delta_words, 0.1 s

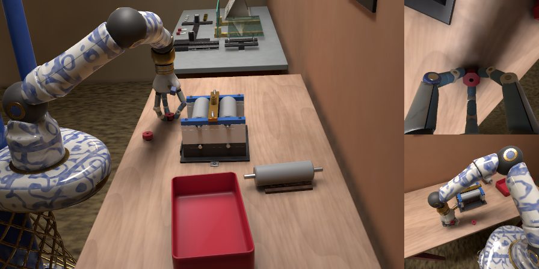R -146 607 1386, 0 100 -1, -98 0 20, 31, tips 0 -23 146, 19 11 146, -21 13 146. Base. Camera 627, -3 44 90, 100 6 0

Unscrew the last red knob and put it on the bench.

R down 1 open 7t500495500i504503500m497502500
